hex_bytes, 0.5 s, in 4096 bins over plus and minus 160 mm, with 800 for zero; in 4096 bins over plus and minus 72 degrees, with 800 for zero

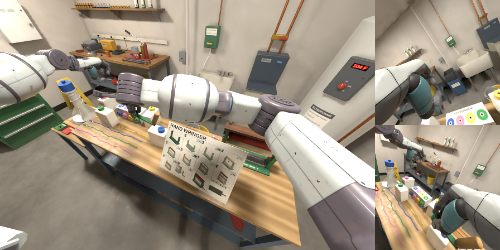R -253 372 481, -29 95 13, -4 -15 99, 15, tips 22 40 152, 34 75 154, 9 76 155. L -503 323 768, 11 91 40, -25 42 -87, 16, tips 24 -33 133, 25 -84 135, 8 -54 93. Base. Camera 727, 0 69 72, 100 0 0

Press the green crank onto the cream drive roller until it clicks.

33796D4EF6D89448BEFF4800800800800800800800800800800800800800800800DD5800800800800800800800800800800800800
